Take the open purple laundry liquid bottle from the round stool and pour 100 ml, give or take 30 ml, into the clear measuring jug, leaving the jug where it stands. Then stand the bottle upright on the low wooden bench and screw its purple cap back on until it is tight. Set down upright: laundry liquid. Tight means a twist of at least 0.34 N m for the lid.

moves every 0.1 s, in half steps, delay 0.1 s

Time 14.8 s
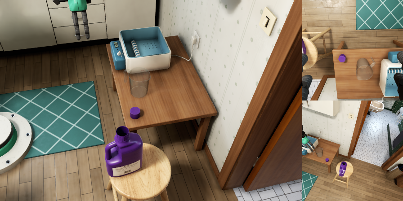C548 R433684512500600500474500597126t518426647i518574647m482574647r482426647e408622513

hold
R502500498502504498500
R505500494506510499500
R511498487514524498500
R518496480523538494500
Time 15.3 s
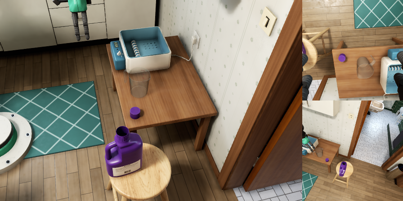C548 R434684511501600504480497598126t518426647i518574647m482574647r482426647e408622512

R523492472529550493500
R530486465535558492500
R533482459539562494500
R531476455539562496500
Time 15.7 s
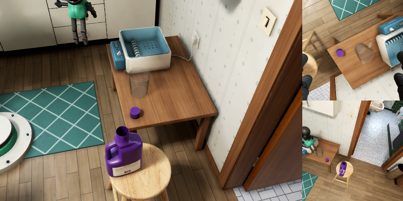C548 R440681505512596525519473594126t518426647i518574647m482574647r482426647e409622497

R532470451541560497500
R532466445543560497500
R531462439544560499500
R527458435544558501500
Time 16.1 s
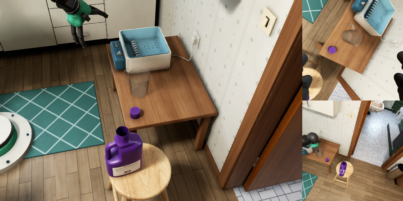C548 R448674495530584545557447563126t518426647i518574647m482574647r482426647e407622477

R526454430546556501500
R525448424548554501500
R519444418550554502500
R516442411552552502500
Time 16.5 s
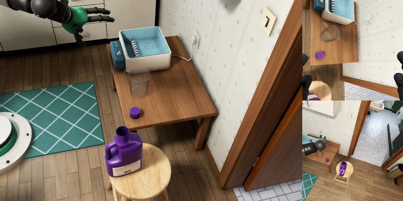C548 R455663479550566556574434511126t518426647i518574647m482574647r482426647e402622458

R510440407554548500500
R507438404554546500500
R501438401552544500500
R495440401553540498500
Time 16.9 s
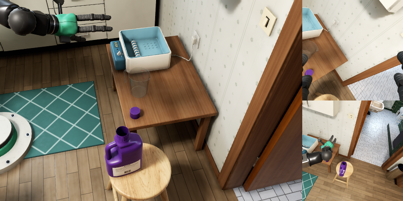C548 R458649457571543556570442457126t518426647i518574647m482574647r482426647e395622439

R489440400553536498500
R485442402553532496500
R481442401551530496500
R477444401549528493500
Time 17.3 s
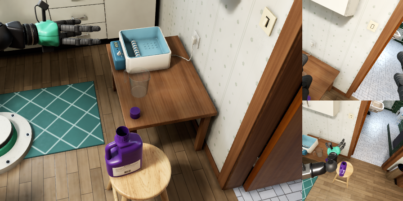C548 R456635435585521548553467422126t518426647i518574647m482574647r482426647e386622423

R474448409545524493500
R473456420541520495500
R479468439531514495500
R486478462519510496500
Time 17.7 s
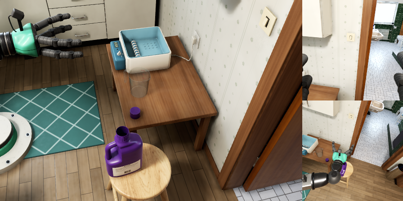C548 R450624415593504537537495407126t518426647i518574647m482574647r482426647e377622411

R494488481508506497500
R497494494
hold
R500500500500500500500
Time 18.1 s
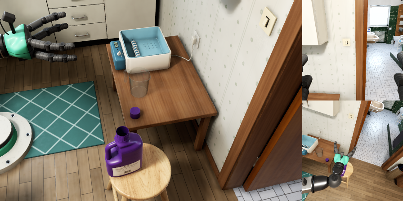C548 R449622411594500534534500406126t518426647i518574647m482574647r482426647e374622408

hold
R500502500
R500506502e500506500
R500514502e500514500
R500520500e500522500
R500526498e500526498
R500532500e500532498
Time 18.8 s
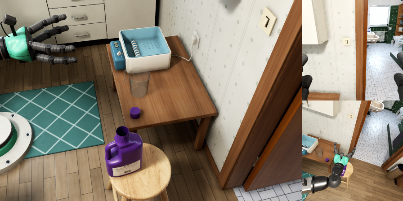C548 R449625411594500534534500406126t518426647i518574647m482574647r482426647e374625409

R500540500e500538500
R500544500e500542500
R500550500e500542500
R500554500e500542500
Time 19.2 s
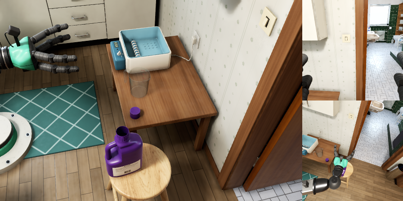C548 R449633411594500534534500406126t518426647i518574647m482574647r482426647e374633409

R500554500e500542500
R500552500e500542500
R500548500e500542500
R500548500e500542500
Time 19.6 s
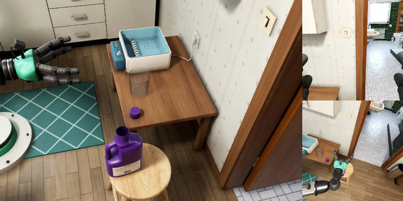C548 R449644411594502534534500406126t518426647i518574647m482574647r482426647e374643409

R500548500e500542500
R500550500e500542500
R500550500e500542500
R500550500e500542500
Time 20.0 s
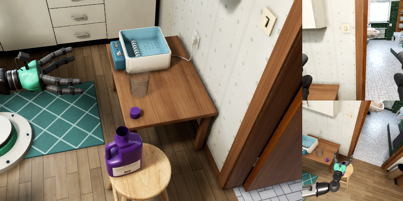C548 R449654411594502534534500406126t518426647i518574647m482574647r482426647e374653409

R500548500e500542500
R500546500e500542500
R500546500e500542500
R500548500e500542500
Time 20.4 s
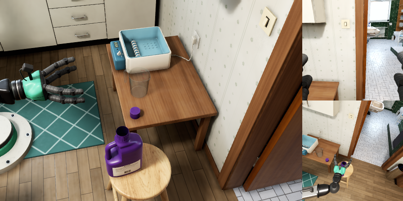C548 R449663411594502534534500406126t518426647i518574647m482574647r482426647e374663409

R500550500e500542500
R500550500e500542500
R500546500e500542500
R500546500e500542500
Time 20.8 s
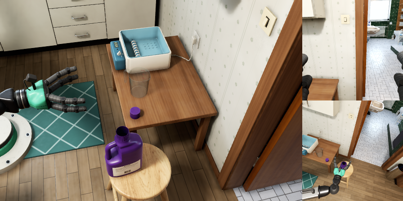C548 R449674411594502534534500406126t518426647i518574647m482574647r482426647e374673409

R500548500e500542500
R500550500e500542500
R500550500e500542500
R500548500e500542500
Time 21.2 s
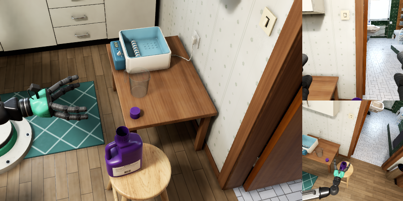C548 R449684411594502534534500406126t518426647i518574647m482574647r482426647e374683409

R500546500e500542500
R500548500e500542500
R500548500e500542498
R500548500e500542500
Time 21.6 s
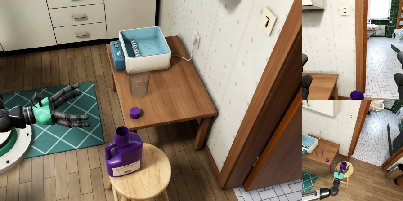C548 R449694411594502534534500406126t518426647i518574647m482574647r482426647e374693409

R500548500e500542500
R500550500e500542498
R500550500e500542498
R500548500e500542498
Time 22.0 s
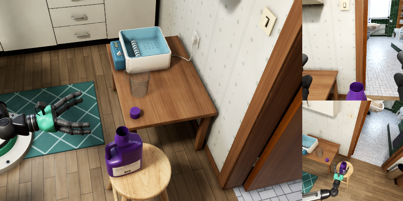C548 R449704411594502534534500406126t518426647i518574647m482574647r482426647e374703409

R500546500e500542500
R500546500e500542500
R500544500e500542498
R500538500e500542498
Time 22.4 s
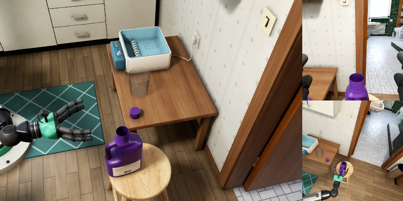C548 R449713411594502534534500406126t518426647i518574647m482574647r482426647e374713409

R500530500e500536498
R500522500e500524498
R500516500e500516498
R500510500e500510498
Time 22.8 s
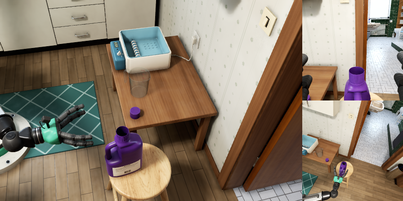C548 R449720411594500534534500406126t518426647i518574647m482574647r482426647e374721409

hold
hold
hold
R500504500
R500510500
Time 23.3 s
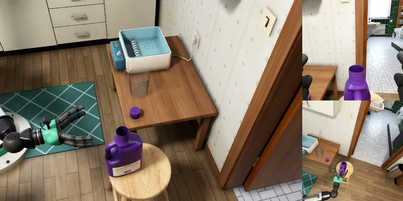C548 R449722411594500534534500406126t518426647i518574647m482574647r482426647e374722409

R500512500
hold
hold
hold
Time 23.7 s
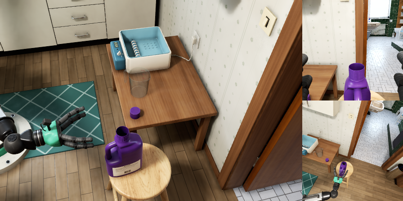C548 R449724411594500534534500406126t518426647i518574647m482574647r482426647e374724409

R500502500
R500510500e500510498
R500520500e500520498
R500530500e500530498
R500536500e500536498
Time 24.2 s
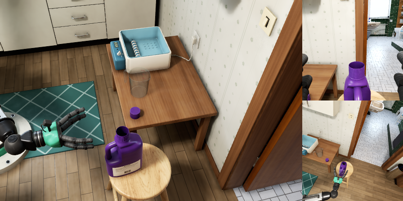C548 R449726411594500534534500406126t518426647i518574647m482574647r482426647e374726409

R502546500e502540498
R500552500e502542498
R500554500e500544498
R500552500e500542498
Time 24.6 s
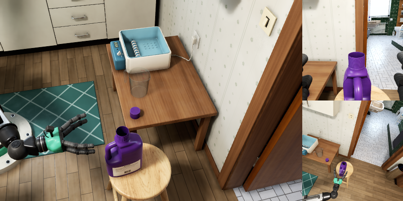C548 R449736411594501534534500406126t518426647i518574647m482574647r482426647e374735409

R500550500e500542498
R500548500e500542498
R500548500e500542498
R500548500e500542498
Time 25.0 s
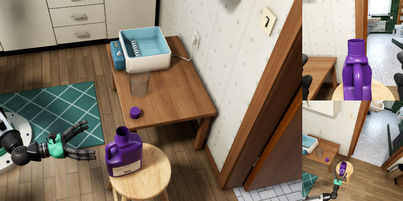C548 R449746411594502534534500406126t518426647i518574647m482574647r482426647e374745409

R500550500e500542498
R500550500e500542498
R500548500e500542498
R500548500e500542498
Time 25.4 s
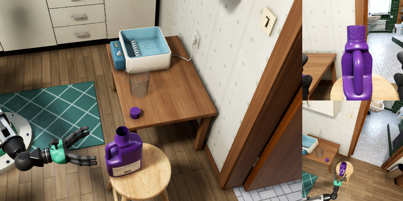C548 R449756411594502534534500406126t518426647i518574647m482574647r482426647e374755409

R500548500e500542498
R500548500e500542498
R500546500e500542498
R500546500e500542498
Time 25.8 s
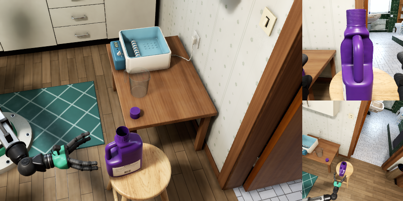C548 R449766411594502534534500406126t518426647i518574647m482574647r482426647e374765409

R500550500e500542498
R500550500e500542498
R500548500e500542498
R500546500e500542498
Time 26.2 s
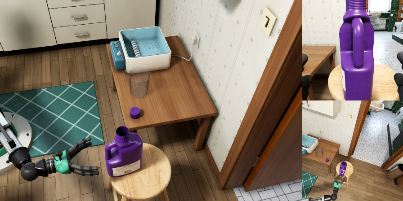C548 R449776411594502534534500406126t518426647i518574647m482574647r482426647e374775409

R500540500e500542498
R500532500e500540498
R500522500e500526498
R500510500e500512498
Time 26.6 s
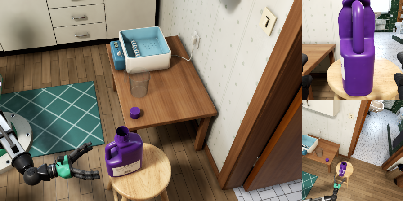C548 R449784411594500534534500406126t518426647i518574647m482574647r482426647e374785409

hold
hold
R510500497500498500500
R523500494
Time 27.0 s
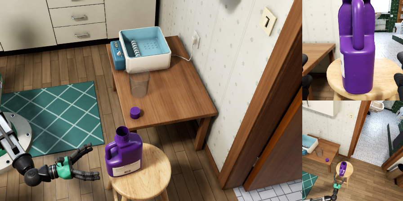C548 R449786411594500534534500406126t518426647i518574647m482574647r482426647e374786409

R542500499500496500500
R558500504t500503500i500497500m500497500r500503500
R563502511t500506502i500491503m500491503r500509503
R562500519t500503500i500497500m500497500r500503500
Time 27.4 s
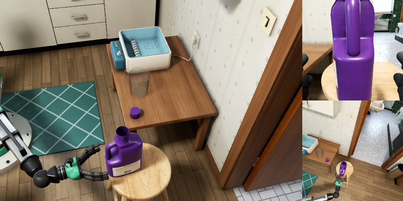C548 R459786412593500536536500407126t518428647i518572647m482572647r482428647e383786407

R564500525t500504499i500497499m500497499r500503499
R560500523t500506499i500495499m500495499r500505499
R552500520t500503499i500498499m500498499r500502499
R541500515t500503500i500496500m500496500r500504500
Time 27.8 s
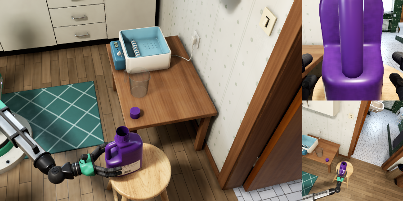C548 R473786417593500536536500407115t518435647i518565647m482565647r482435647e395786410

R527500511t500502500
R513500506t500502501i500495501m500495501r500505501
R506500503t500511502i500482502m500482502r500518502
Rt500502501i500496501m500496501r500503501
